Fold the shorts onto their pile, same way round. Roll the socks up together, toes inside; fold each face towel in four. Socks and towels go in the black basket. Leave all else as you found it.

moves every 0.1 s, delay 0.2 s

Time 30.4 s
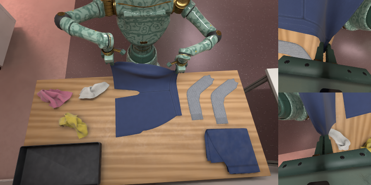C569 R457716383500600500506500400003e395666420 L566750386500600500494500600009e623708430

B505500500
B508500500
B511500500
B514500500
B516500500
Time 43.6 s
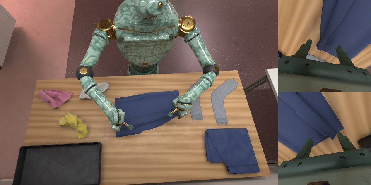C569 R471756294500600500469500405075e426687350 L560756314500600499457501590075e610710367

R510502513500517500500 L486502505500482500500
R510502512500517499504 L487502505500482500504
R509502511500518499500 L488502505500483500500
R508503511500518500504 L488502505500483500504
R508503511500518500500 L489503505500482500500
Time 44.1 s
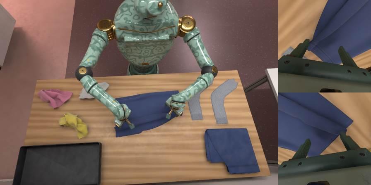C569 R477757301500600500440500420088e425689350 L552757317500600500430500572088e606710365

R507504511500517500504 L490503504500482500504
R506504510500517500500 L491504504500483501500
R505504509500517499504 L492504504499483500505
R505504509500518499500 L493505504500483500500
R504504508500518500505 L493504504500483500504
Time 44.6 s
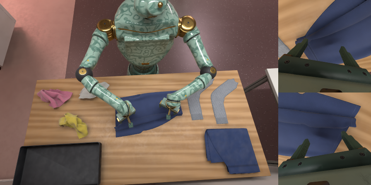C569 R480759306500600499417499444096e424691350 L546759319500600500411500545096e604709364

R503505508501517500500 L495505504500483500500e498504500
R503506508501517500504 L496505504500482500504
R502506507500517500500 L497505504500482500500
R502506506499517500500 L498505504499483500500
R500508506500513500500 L499508504500488500500
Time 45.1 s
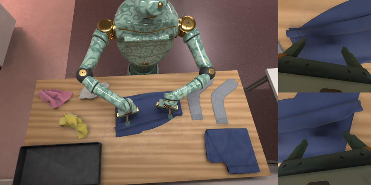C569 R482762310500600500404500474109e424694351 L543762321500600500401500514109e602709363

R500511506500508500500 L499511504500492500500
R500516505 L500516503
R500521504 L500520503
R500518503500500500500 L500518503
R500513503 L500512502
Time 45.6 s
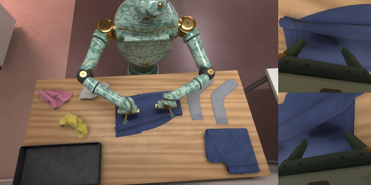C569 R483768313500600500400500494109e423699352 L542768323501600500400501494109e603711364

R500506502 L500505502
R500502501 L500501501
hold
hold
R500499497 L500499498
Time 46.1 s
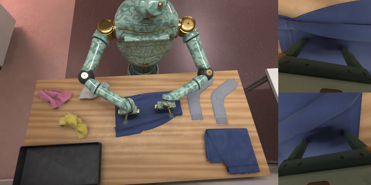C569 R483774314500600500400500494109e423702352 L542774323500600500400500494109e602715365

R500499494 L500499495
R500499490 L501500492
R501500488 L501500490
R501500486 L500499489
R501500486 L500499489
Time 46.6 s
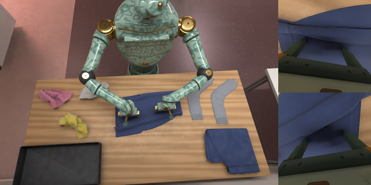C569 R483774311500600500400500494109e425702352 L543774321500600500400500494109e601715364

R500499486 L501500489
R501499487 L501500489
R501499487 L501499489
R501500487 L501499489
R500500487 L501500489
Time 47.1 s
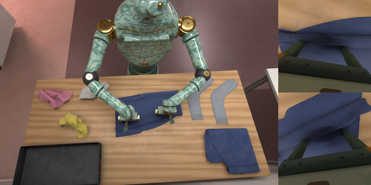C569 R483774303500600500400500494109e430702350 L543774315500600500400500494109e598714363

R501500487 L500500489
R500499489 L500499491
R500499493 L500499494
R500499497
hold
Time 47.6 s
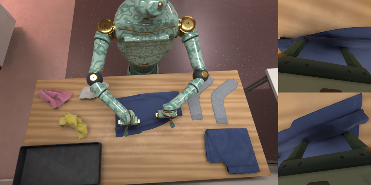C569 R484774297500600500400500494109e436702349 L543774309500600500400500494109e594714361

hold
hold
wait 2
R500499495498500500500 L500499495
R500499489495500500500 L500499490
R501498484492500499500 L499499485
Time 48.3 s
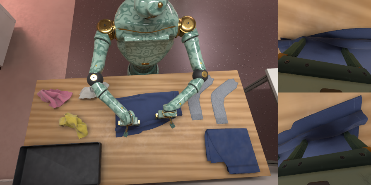C569 R484774296500600500400500494109e437702349 L543774308500600500400500494109e594714361

R502498480491500499500 L498499482
R501497478490500499500 L498498480499500500500
R501497477489500500500 L499497480497500500500
R501498475490500500500 L500497479494500500500
R502498474490500499500 L500498478491500500500
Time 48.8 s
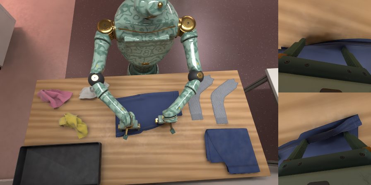C569 R484773286501599485400500494109e438703348 L543773299500600500400500494109e586713359

R502498476490500499500 L500498479490500499500
R501496480490500500500 L499497483490500499500
R501494488493500500500 L500495490493500500500
R501492496496500500500 L501493496496500500500
R500488500498500500500 L500488499
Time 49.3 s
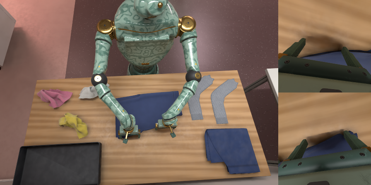C569 R485773274502595470400500494109e442704348 L542773289501599486400500494109e582712357

R499483502 L500483501
R499477503 L501478501
R500475504 L502476501
R500478504 L501479501
R500484503 L500484501
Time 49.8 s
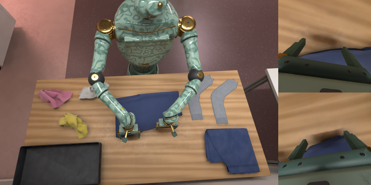C569 R485764274502594466400500494109e439700348 L543764288501599483400500494109e585709357

R500492502 L500492500
L501497500
hold
hold
hold
hold
